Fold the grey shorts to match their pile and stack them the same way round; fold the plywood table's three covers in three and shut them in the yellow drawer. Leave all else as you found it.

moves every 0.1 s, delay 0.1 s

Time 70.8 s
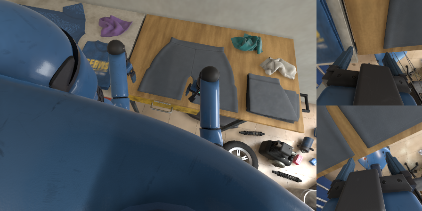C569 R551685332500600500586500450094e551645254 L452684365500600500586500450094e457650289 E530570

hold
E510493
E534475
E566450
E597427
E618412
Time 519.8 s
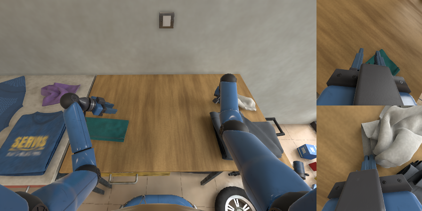C551 R602682403522596518581493441002e570621315 L437661372555574538557500418035e431647281 E500552

hold
hold
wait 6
R500499500500500500514
R500497500500500500507
R500495501
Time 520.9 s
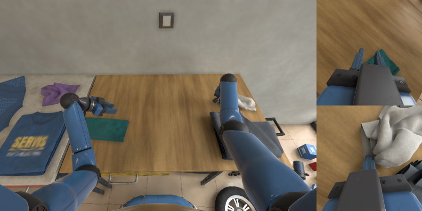C551 R602682403522596517581493441000e570621315 L436661372555574538557500418035e431647281 E500552

R500493501501500500510
R500493500500500499500
R500494499499500498521
R500495500498500497500
R500495500498500497512
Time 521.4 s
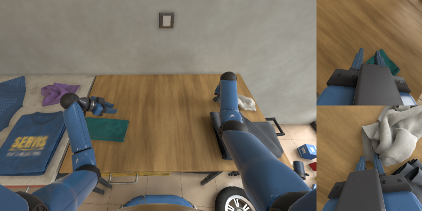C551 R602678403524596516580490441026e569621315 L436661372555574538557500418035e431647281 E500552

R500496500498500497500
R500497500498500498500
hold
hold
hold
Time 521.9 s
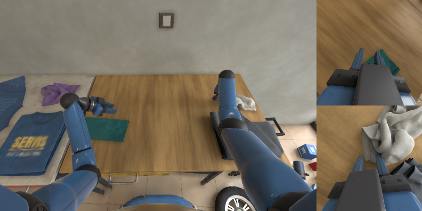C551 R602677403527595514580486442038e569619317 L436661372555574538557500418035e431647281 E500552

R500502500
R500503500
R501505501
R501506501
R501506501
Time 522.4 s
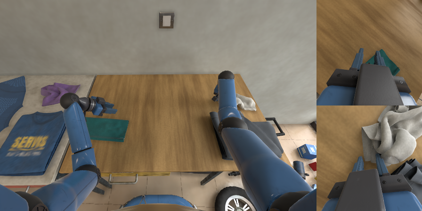C551 R602679403527595514580486442038e569619317 L436661372555574538557500418035e431647281 E500552

R500506501
R500505501
R500504501
hold
hold
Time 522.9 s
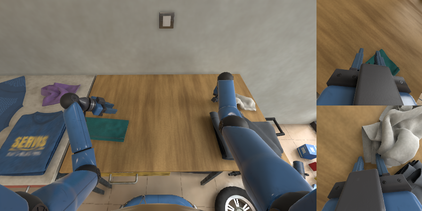C551 R603681404527595514580486442038e569618318 L437661373555574538557500418035e431647281 E500552

hold
R500503500500500500493
hold
hold
hold
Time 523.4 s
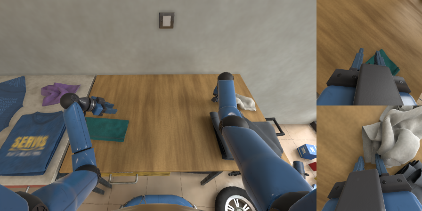C551 R602681404527595514580486442031e569617318 L437661372555574538557500418035e431647281 E500552

R501502500
R501502500500500499490
R501502500500500499490
R501502500500500500504
hold
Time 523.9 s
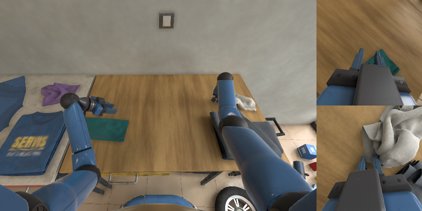C551 R602682404527595514580486442021e569618318 L437661372555574538557500418035e431647281 E500552

R501502500500500500496
hold
hold
hold
R500502500500500500490
hold
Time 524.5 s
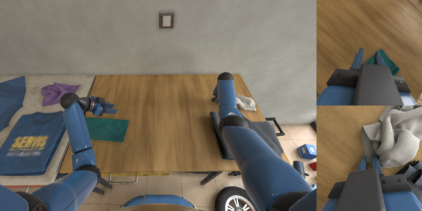C551 R602682404527595514580486442015e569617318 L437661372555574538557500418035e431647281 E500552

R501502499500500500504
hold
R501502499500500500495
hold
R500502500500500500491
R500502500500500499491
